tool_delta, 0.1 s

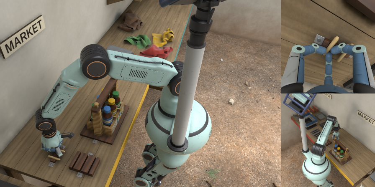R -336 1029 631, 2 100 3, -34 4 -94, 11, tips 0 -14 130, 14 8 130, -8 7 133. Base. Camera 1041, 6 69 72, 100 -8 0

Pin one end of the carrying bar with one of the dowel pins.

R500499505500500500489t500504499i495497498m505495495 B500500500
